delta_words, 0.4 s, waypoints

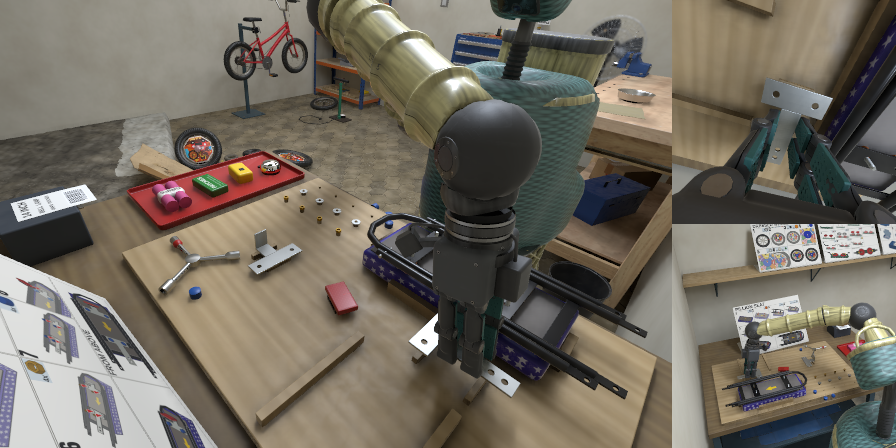R 170 341 260, 13 98 -16, 71 1 70, 23. Camera 415, 3 56 83, 100 -5 0

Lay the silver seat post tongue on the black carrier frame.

R right 41 up 51 away 12 tipaway 0 close 11
